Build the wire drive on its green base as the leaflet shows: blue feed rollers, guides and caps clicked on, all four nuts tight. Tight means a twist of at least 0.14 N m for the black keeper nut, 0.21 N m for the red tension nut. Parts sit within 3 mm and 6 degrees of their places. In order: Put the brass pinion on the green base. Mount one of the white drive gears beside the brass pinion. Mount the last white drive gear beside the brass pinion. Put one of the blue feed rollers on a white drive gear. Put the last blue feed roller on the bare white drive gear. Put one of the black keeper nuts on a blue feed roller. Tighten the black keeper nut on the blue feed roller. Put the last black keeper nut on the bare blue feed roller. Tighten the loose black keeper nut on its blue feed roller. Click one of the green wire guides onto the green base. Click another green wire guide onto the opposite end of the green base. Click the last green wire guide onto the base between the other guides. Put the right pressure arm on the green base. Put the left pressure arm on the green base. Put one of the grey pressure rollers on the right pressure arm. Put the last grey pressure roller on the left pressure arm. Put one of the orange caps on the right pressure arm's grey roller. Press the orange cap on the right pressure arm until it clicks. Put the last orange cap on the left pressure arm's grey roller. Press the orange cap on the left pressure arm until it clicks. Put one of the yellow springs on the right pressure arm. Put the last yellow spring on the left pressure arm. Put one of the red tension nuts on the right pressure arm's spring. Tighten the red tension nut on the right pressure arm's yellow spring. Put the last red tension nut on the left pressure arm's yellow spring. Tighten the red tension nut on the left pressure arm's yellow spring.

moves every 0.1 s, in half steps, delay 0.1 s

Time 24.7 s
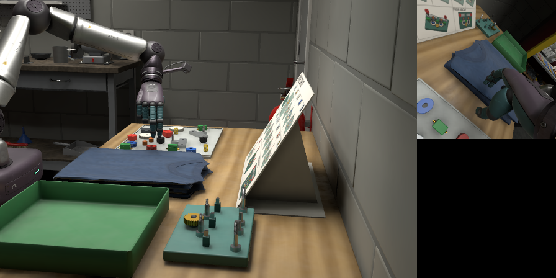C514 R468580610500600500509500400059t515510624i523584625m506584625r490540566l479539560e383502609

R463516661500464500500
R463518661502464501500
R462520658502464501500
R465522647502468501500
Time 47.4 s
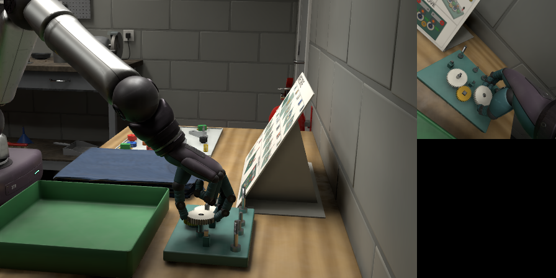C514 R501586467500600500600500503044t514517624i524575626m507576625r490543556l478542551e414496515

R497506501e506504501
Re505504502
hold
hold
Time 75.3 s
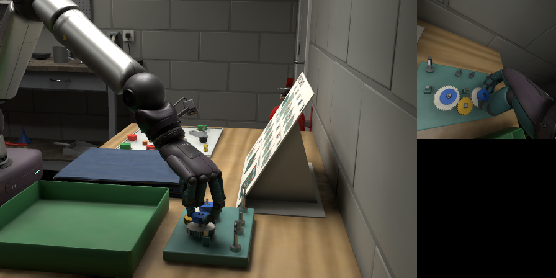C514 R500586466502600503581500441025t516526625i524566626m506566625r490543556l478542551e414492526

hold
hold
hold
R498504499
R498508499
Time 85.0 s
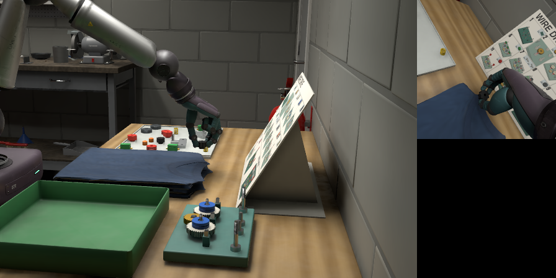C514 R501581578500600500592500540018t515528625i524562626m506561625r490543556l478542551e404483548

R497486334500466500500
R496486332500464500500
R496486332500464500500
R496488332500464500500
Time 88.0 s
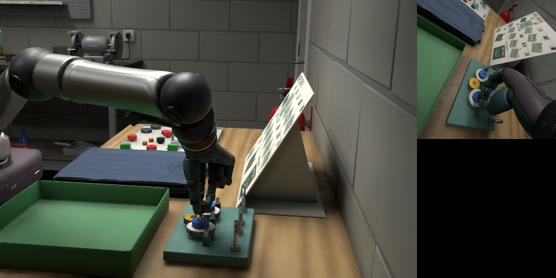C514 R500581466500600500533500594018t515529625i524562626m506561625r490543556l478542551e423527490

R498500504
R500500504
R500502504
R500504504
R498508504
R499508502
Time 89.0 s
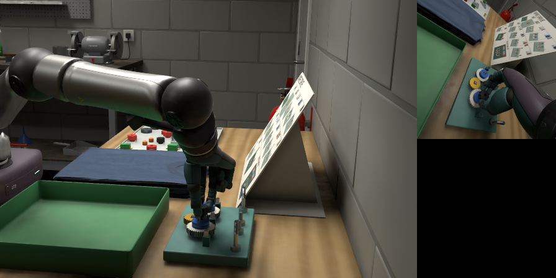C514 R501583467500600500533500594018t515529625i524562626m506561625r490543556l478542551e423527490

R499500502
R499504502
R499506502
R497508501
hold
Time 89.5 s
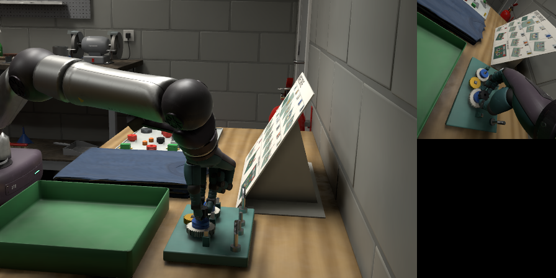C514 R501584467500600500533500594018t515529625i524562626m506561625r490543556l478542551e423527489

R497502501
hold
hold
R497502501500524500500
R497502501500552500500
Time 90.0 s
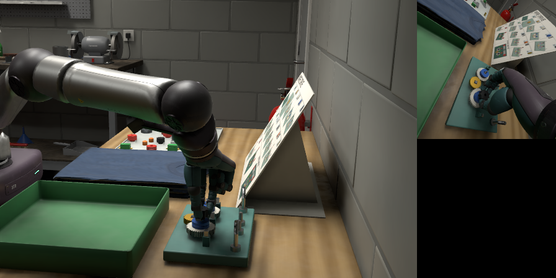C514 R501584467500600500534500594018t514529625i524562626m506561625r490543556l478542551e423528489

R497500501500586500500e434396521
R497502501500608500500
R498502499500622500500
R498502499500628500500
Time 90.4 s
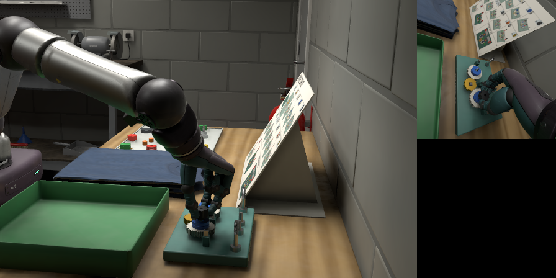C514 R501584467500600500574500567018t514528625i524561626m506561625r490543556l478542551e414514492

R498502499500630500500
R497502501498628499500
R496502500498624499500
R496504500498618499500
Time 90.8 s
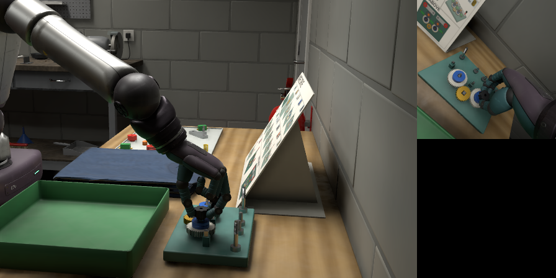C514 R501584467499600501600501499018t513528625i524561626m506561625r490543556l478542551e407497506

R496504500498614499500
R497504501498610499500
R497504501497610501500
R497502501499616502500
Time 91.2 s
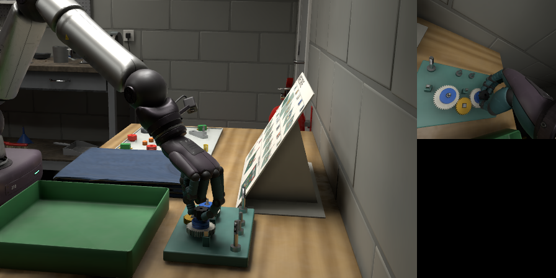C514 R501584466500600501578501438018t513528624i524561626m506561625r490543556l478542551e415492528

R497502501498622504500e615594654
R497500503497628503500t504514496i498490496m501496498
R498500504497630503500
R498500504497630503500
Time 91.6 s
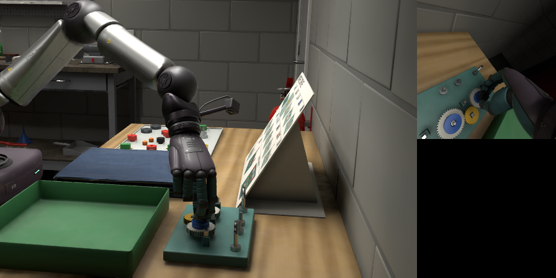C514 R500584466501600502519502402018t514528625i524561625m506561625r490543556l478542551e432504552

R498500504497630503500
R498500504498630504500
R498502504499622502500
R499502502499606502500
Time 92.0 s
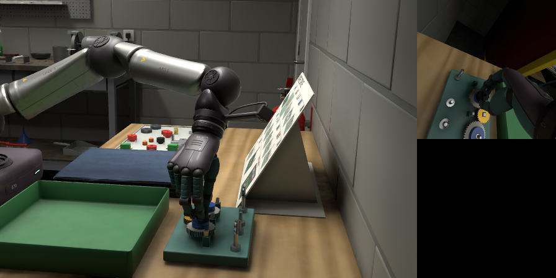C514 R500584466501600500446501416018t514528624i524561625m507561625r490543556l478542551e446524553

R498500504501582503500
R497500503501550503500
hold
Rt506515497
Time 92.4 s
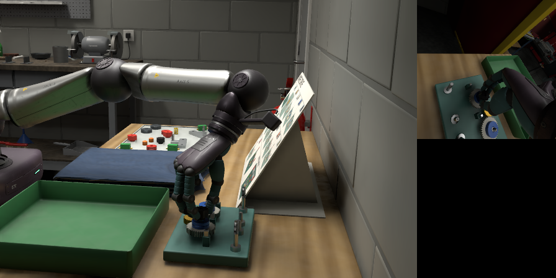C514 R500584467500600499415500447018t513528624i524561625m507562625r490543556l478542551e450535536

hold
hold
hold
R502498501500498500500t503513497i498491498m499496499
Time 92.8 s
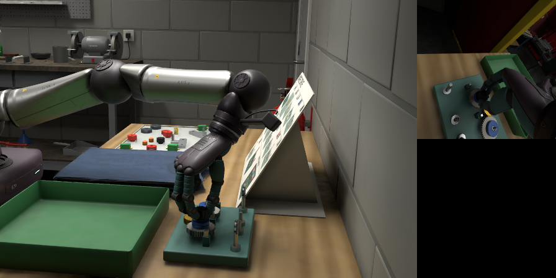C514 R500584467500600500414500448018t515528625i524562625m507561625r490543556l478542551e450536535

R502498501500490500500t501505499i499496499m500498500
R502498501500470500500t500499500i500501500m500501500
R502498501500446500500t500497500i500502499m501502499
R501498503500416500500t500495500i500504499m500505499
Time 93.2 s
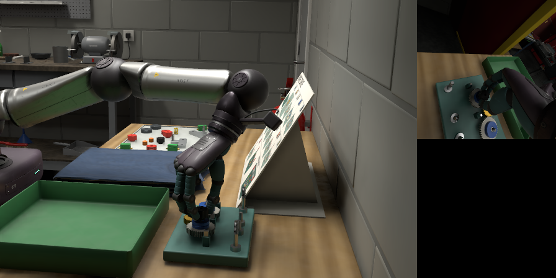C514 R500584467500600500420500440021t515527625i524564626m507563626r490543556l478542551e450535537

R499496502500392500500t500493500i500507500m500508500r500498503l501498502
R497496503500376500500t500496500m499508500r500497504l500499503e448404602
R495498502498368499500m499505500r500498507l501498506
R495498502498366499500t500501500i500501500m500501500l500500504
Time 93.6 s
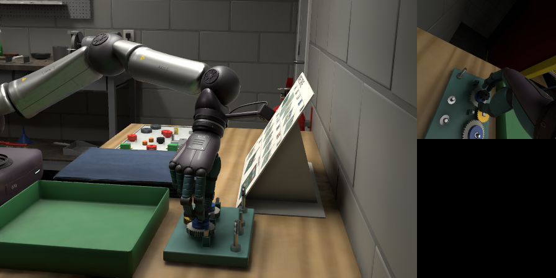C514 R501584467500600501468501405034t515522625i524570626m507571625r490541559l478540553e445522553

R495500502498368499500m500499500r500499503l500500502
R496500500498370499500r500500502l500500502
R496500500499376497500r500500502
R497496501499382497500r500500502
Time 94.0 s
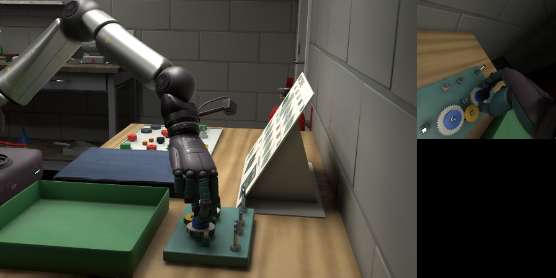C514 R500585467498600502543502410033t515523625i524571626m506571625r490540564l478540557e431503552

R499492502497386497500r500500502l500500501
R500492500498388495500
R501490498500386496500
R499490497502382496500l501499501e438522354
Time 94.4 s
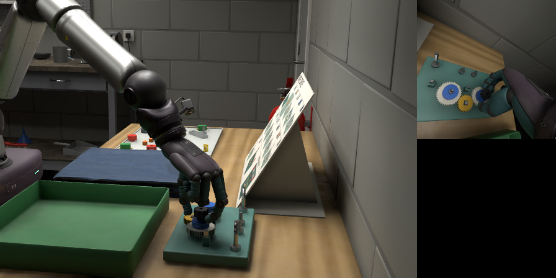C514 R500585467498600500589502455033t515523625i524571625m506571625r490540566l478540559e415492528

R499490497502376496500
R499492497502370496500
R499494497502368495500
R499496497502370496500
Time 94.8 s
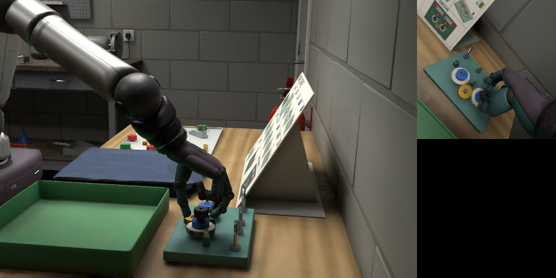C514 R500584467498600499597502525033t515523625i524571625m506571625r490540566l479539559e408497505

R496496498503382497500
R496498498503402499500
R496498500502436501500
hold
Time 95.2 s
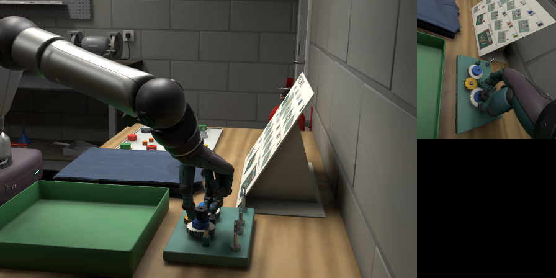C514 R501584466500600500562500579033t515523625i524571625m506571625r490540566l479539559e414513492

hold
hold
hold
hold
Rt500503500i500498500m500499500
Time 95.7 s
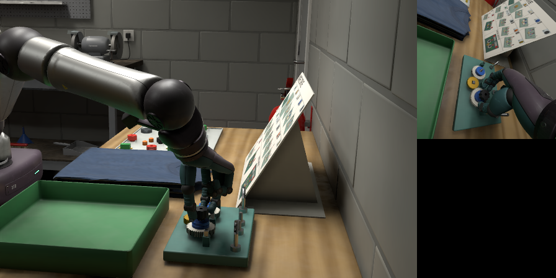C514 R500584466499600500555500584033t515523625i524571625m506571625r490540566l479539559e417518490

Rt500507500i500495500m500495500
R499498502501502498500i500495500
Rt500506500i500494500m500495500
R499498502501504498500t500505500i500494500m500495500
R499498502500508500500t500500499i500494500m500495500
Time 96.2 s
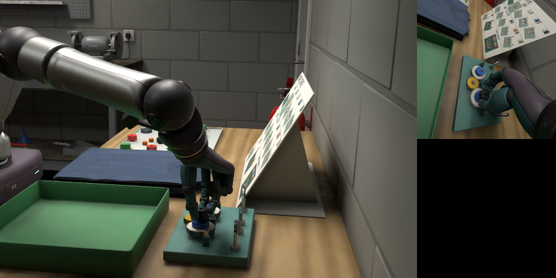C514 R500584466500600500555500583022t515529625i524565626m506566625r490540566l479539559e416518490

R497500501500514500500t500503499i500498500m500499500
R497500501500530500500t501509498i499497499m500499499r500500499
R496500498498550499500t501515496i499496498m500497498r500500497l500500498
R497498501498580499500t502516496i499494498m500495498l501500497
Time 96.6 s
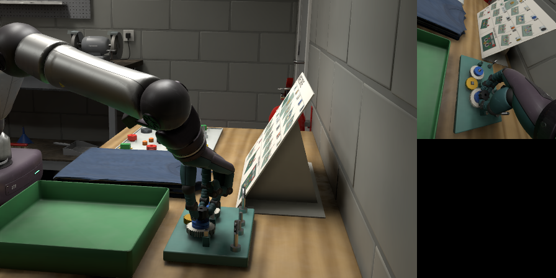C514 R501584467500600500562500579020t515529625i524563626m506565625r490540566l479539559e415516491

R498498504498606499500r500500497
R498498504500624500500i498492498m500494498r500500497l501501497
R498498504500630500500r500500497
R498498504500628500500r500500497l500500498
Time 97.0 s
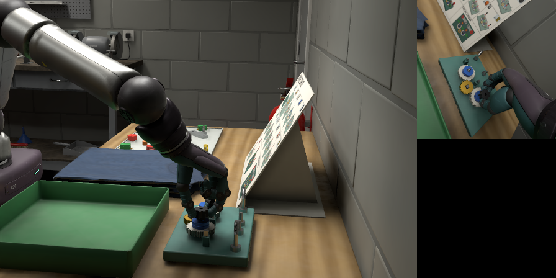C514 R500584467499600500594501535018t514531624i524563626m507564625r490540562l479539556e407501499

R498500504498622499500i499493498r500500497l500500498
R499500502498616499500e559472649
R499500502498610499500t504514496r500501497l500501498
R499500502497608501500
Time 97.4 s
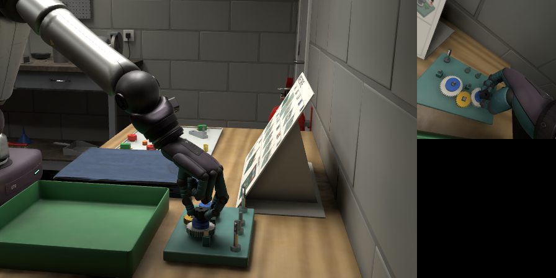C514 R500584467499600501593501464018t513531624i524563626m507564625r490540559l479540553e411492520

R499500502497612501500
R499498502497616503500t504514496r500501499l500501499
R501498503497624503500
R501496503497628503500
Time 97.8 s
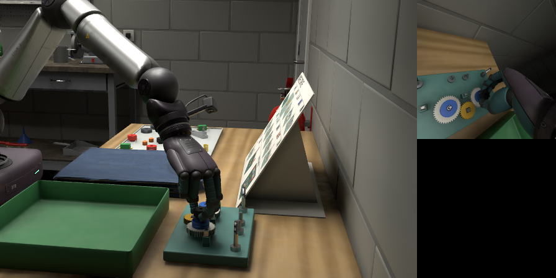C514 R500584467501600502553501415018t515531624i524563626m507564625r490541557l479541552e426497546

R502496501497630503500m499495498r499501499l500501499
R502498501497632503500
R502498501498632504500
R500498500498630504500
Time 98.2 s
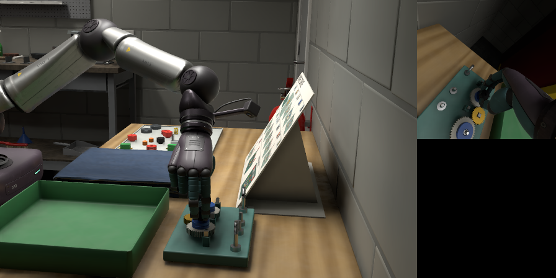C514 R501584467501600501481501402018t515531625i524563626m506564625r490542556l478542551e442517557

R500498500501616503500
R497498501501596503500
R497498501501562503500
hold
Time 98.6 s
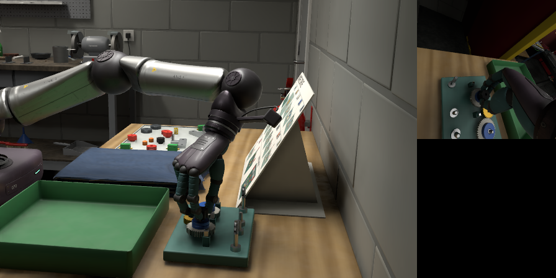C514 R501584467501600500422500437018t514531624i524563626m506564625r490542556l478542551e450533540

hold
hold
hold
R497498501502496501500t504510497i499494498m500496498r500501500
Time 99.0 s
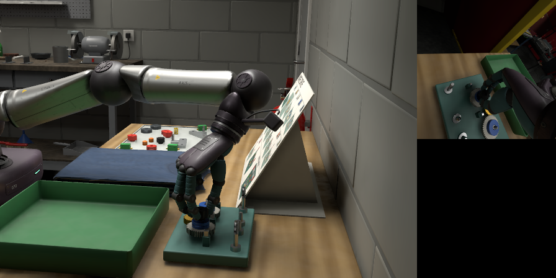C514 R501584467500600500414500448018t514531624i524563626m506564625r490542556l478542551e450537533

R497498503500490500500t501503500i500498500m500499500r500501500
R497498503500472500500t500499500i500501500m500501500r500499500
R497498501500448500500t500497500i500504500m500504500r500499500
R497498501500416500500t500494500i500506500m500506500e484442611
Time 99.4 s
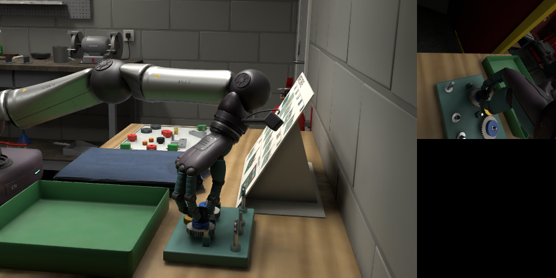C514 R501584467500600500418500443020t514530625i525564626m506565625r490543556l478542551e450535536

R497498501500388500500t500492499i499508499m500508500r500499502l500499501
R497498503500372500500t500494499i499505499m500503500r500499506l501498505
R495498502498366499500t501498500i499502500r500499505l500498504
R495500502498366499500l501498506
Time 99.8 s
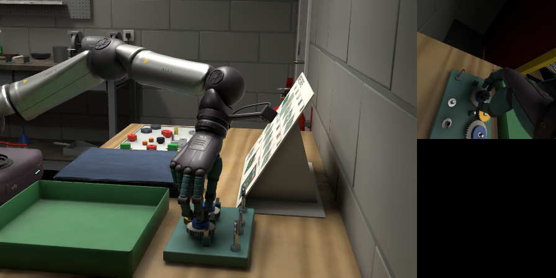C514 R501584467500600501461501408034t514523624i524571625m506572625r490541558l478541552e445523554

R495502502498366499500r500500502
R496502500498370499500m501500500r500500502l501499504
R496500500498376499500r500500502
R497496501499384497500r500500502
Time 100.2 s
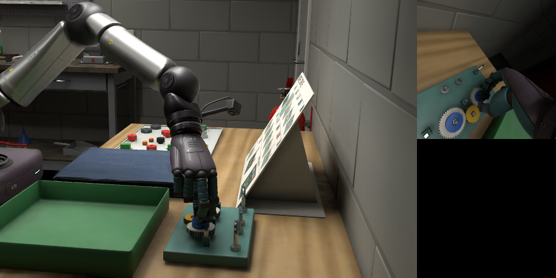C514 R500585467499600502536502407034t515523625i523571626m506571625r490540563l479539558e431503552

R500494500499390497500r500500502
R500492500500392496500r500500502
R501490498500388496500
R499490497500382496500
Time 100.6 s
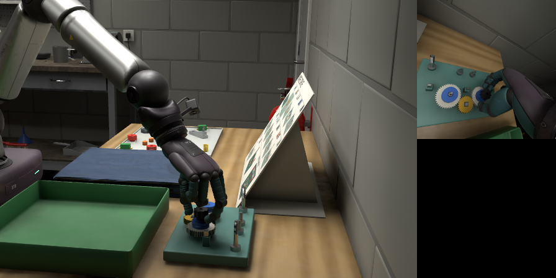C514 R500585467498600500586502449034t515523625i523571626m507571625r490540565l479539559e415492528

R499490497502376496500
R499492497502370495500
R499494497504366495500e515588388
R497494497503366497500
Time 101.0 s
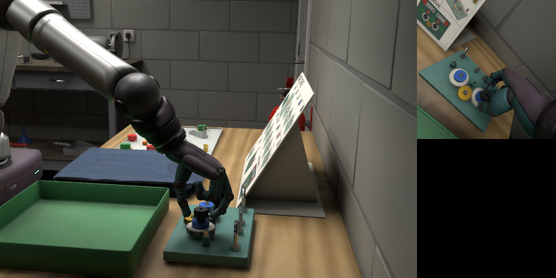C514 R500585467498600499599502516034t515523625i523571626m507571625r490540566l479539559e407497505

R497496497503378499500
R496498498503394499500
R496500498503428499500
hold
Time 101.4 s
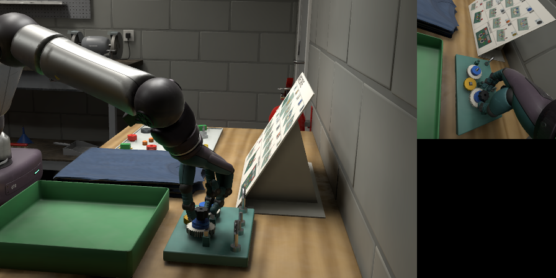C514 R501584467500600499563501577034t515523625i523571626m507571625r490540566l479539559e415514492

R496498500
hold
R497498503
hold
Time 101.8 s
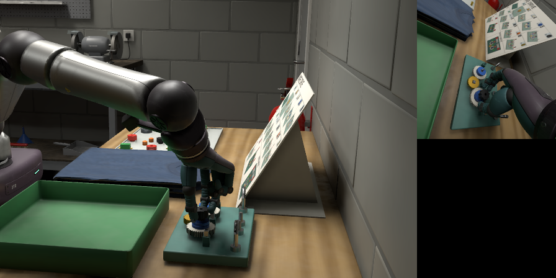C514 R500584466501600500550500587034t515523625i523571626m507571625r490540566l479539559e418520490

Rt500506500i500494500m500495501
hold
R499498502499502502500t500506500i500493500m500495500
R499498502499504502500t500505500i500493500m500494500
R499498502500506500500t500505500i500493500m500494500
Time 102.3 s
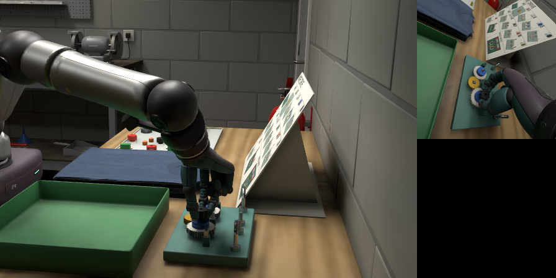C514 R500584466500600500550500586022t515528625i523565626m507566626r490540566l479539559e418520490

R497498501500508500500t500500499i500499499m500494499
R497500501500520500500t500506498i500496498m499498498
R498500499500538500500t501511497i499494498m499497498r500500498l500501498
R497498501500564500500t501514496i499493498m499496497r500500497l501500497
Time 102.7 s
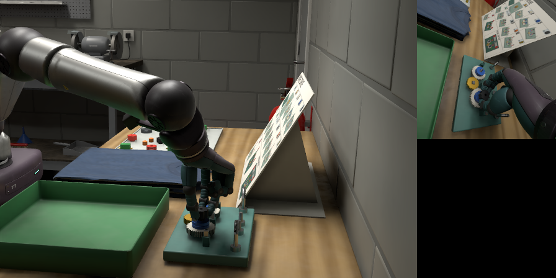C514 R501584467500600500557500582020t515528624i524563625m506563625r490540566l479539559e417518490

R497498501500592500500t502511498m500496499
R497498501500616500500r500500497l501500497
R497498503498628499500r500500497
R497498503498632499500t502512497m500496498l500500498
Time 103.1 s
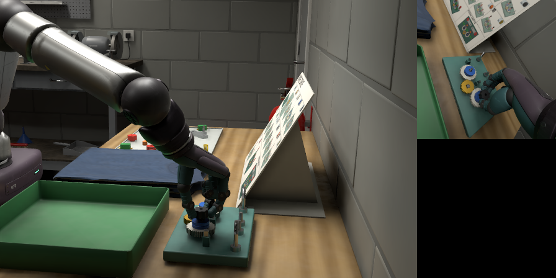C514 R501584467499600501591501542018t515529625i524563626m506563625r490540562l479539556e409505496

R497498503498630499500t502513496i498493498m500495498r500500497l500500498
R497500503498626499500t503514496i498492498l500501498
R498500504498618499500m500494498r500501497l500501498
R499500502498612499500l500501498
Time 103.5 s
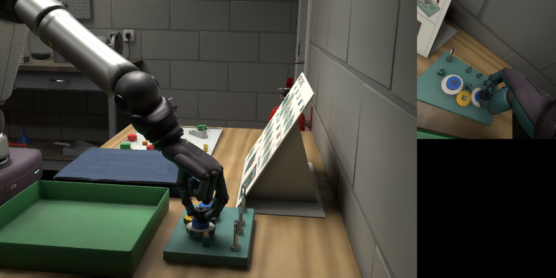C514 R500585467499600501595501468018t515531624i524563626m506564625r490540559l479540553e409493515

R499500502497610501500
R499500502497612501500e607560668
R499498502497618503500i499490497r500501499l500501499
R501496503497624503500
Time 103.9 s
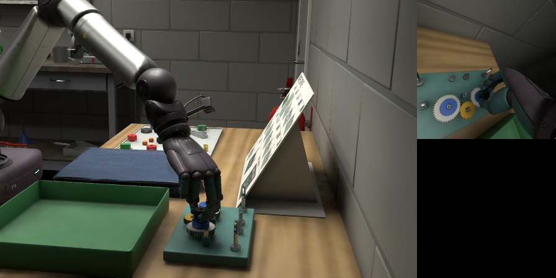C514 R500585467501600502556501417018t516530624i524564626m506563625r490541557l479540552e422495540

R501496503497630503500
R501496503497634503500t501513496r499501499l500501500
R501498503497634503500
R501498503498634504500
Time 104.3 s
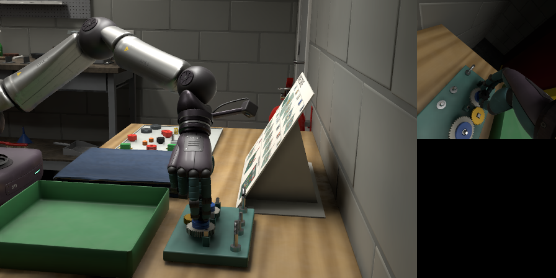C514 R501584467502600501484501401018t515530624i525562626m506563625r490542556l478542551e439513557

R501498503500626504500
R501498503501612503500
R499498502501584503500
R498498504501550503500t505513496m500493497r500501500
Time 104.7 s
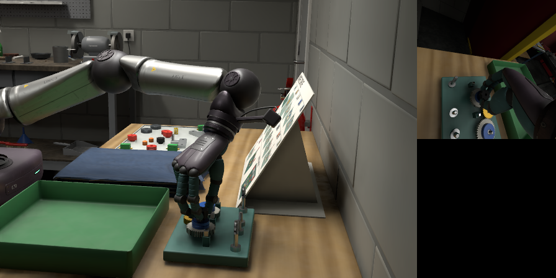C514 R501584467501600499423500436018t513530624i525562626m506564626r490542556l478542551e449531544

hold
R498498504
hold
hold
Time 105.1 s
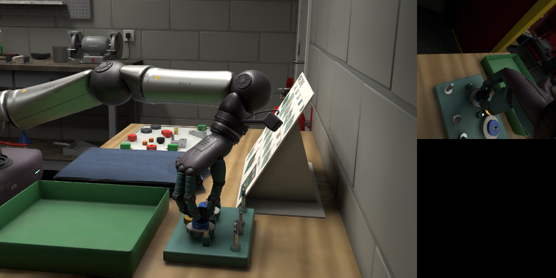C514 R501584467500600499414500449018t515530624i525562626m507563625r490543556l478542551e450537534

R499498502502496501500t503510497i498494498m500495498
R499498502500490500500t501503499i499498499m500498499
R498498504500470500500t500499500i500501500m500501500
R498498504500446500500t500497500i500503500m500503500
